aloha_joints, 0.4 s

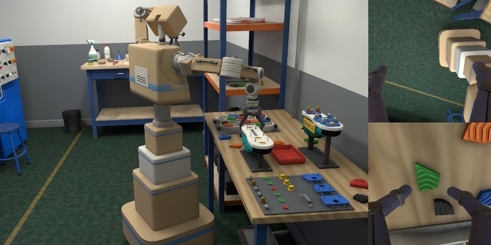R joints 116 83 -129 110 -75 -2 -27, 270 -503 50, 0 1 -100, -80 61 1, 54, tips 0 -36 146, 0 35 146. L joints -4 146 30 108 -82 58 -138, 286 371 385, 0 0 -100, 0 -100 0, 126, tips 0 75 146, 0 -74 147. Torso joints 488. Base. Camera -857 -1842 649, 46 84 -30, 87 -49 -2
[-0.067, 2.551, 0.530, 1.893, -1.435, 1.014, -2.411, 1.00, 0.000, 0.075, 0.146, 0.000, -0.074, 0.147, 2.021, 1.444, -2.252, 1.921, -1.307, -0.032, -0.467, 0.43, 0.000, -0.036, 0.146, 0.000, 0.035, 0.146, 0.488, 0.000, 0.000, 0.000]

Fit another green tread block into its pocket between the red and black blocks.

[-0.067, 2.551, 0.530, 1.894, -1.435, 1.014, -2.411, 1.00, 0.000, 0.075, 0.146, 0.000, -0.074, 0.147, 1.966, 1.439, -2.270, 1.873, -1.236, -0.049, -0.470, 0.44, 0.000, -0.036, 0.146, 0.000, 0.035, 0.147, 0.488, 0.000, 0.000, 0.000]
